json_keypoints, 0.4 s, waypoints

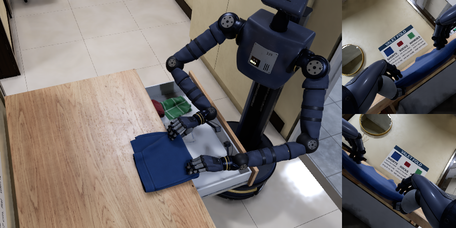R 571 -128 814, 76 -20 -62, 59 -16 79, 28, tips 15 23 125, 21 68 126, 4 66 126, -12 67 122, -27 73 109. L 653 33 815, 61 -50 -62, -47 39 -79, 27, tips 15 -24 125, 21 -65 126, 4 -66 125, -13 -64 121, -28 -91 109. Base. Camera 1366 419 2046, -54 -40 -74, -64 76 6
{"right": {"points": [479.4, -103.2, 888.2, 556.4, -123.8, 795.4, 585.0, -131.8, 833.3], "thumb": [15.1, 23.5, 124.6], "index": [21.1, 67.6, 125.8], "middle": [4.2, 65.7, 125.6], "ring": [-12.4, 67.3, 121.7], "little": [-27.4, 72.8, 109.4]}, "left": {"points": [580.1, 92.6, 889.1, 642.3, 41.8, 796.8, 664.3, 23.5, 833.6], "thumb": [15.3, -23.9, 124.6], "index": [20.8, -65.4, 125.5], "middle": [4.4, -65.6, 125.5], "ring": [-12.5, -64.2, 121.3], "little": [-28.0, -90.6, 108.8]}, "base": [0.0, 0.0, 0.000]}

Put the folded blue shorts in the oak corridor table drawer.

{"right": {"points": [474.9, -101.4, 888.8, 556.9, -123.3, 802.5, 575.5, -128.5, 827.1], "thumb": [15.1, 31.3, 124.7], "index": [21.1, 56.3, 125.9], "middle": [4.2, 56.1, 125.7], "ring": [-12.4, 59.1, 121.7], "little": [-27.4, 65.2, 109.5]}, "left": {"points": [576.6, 95.3, 890.0, 642.4, 41.4, 804.0, 657.0, 29.3, 828.2], "thumb": [15.4, -32.0, 124.7], "index": [20.8, -55.6, 125.6], "middle": [4.4, -57.5, 125.5], "ring": [-12.5, -56.9, 121.4], "little": [-27.9, -90.3, 108.9]}, "base": [0.2, 0.0, 0.000]}
